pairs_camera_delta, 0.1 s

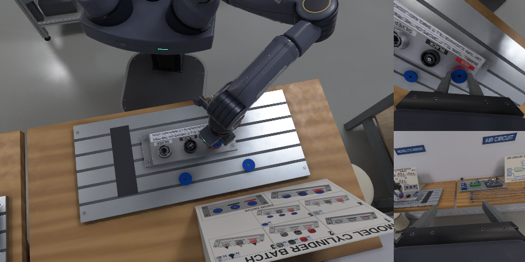R -669 -371 734, 20 98 -1, -98 20 -9, 110. L 59 25 869, -4 32 95, 78 -58 23, 38. Base. Camera 876, 4 -32 -95

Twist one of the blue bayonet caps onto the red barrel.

R: position x=+0 y=+0 z=+0 | L: position x=+0 y=+0 z=+0 rotation rx=+0.1 ry=+0.0 rz=-0.1 grip=+14
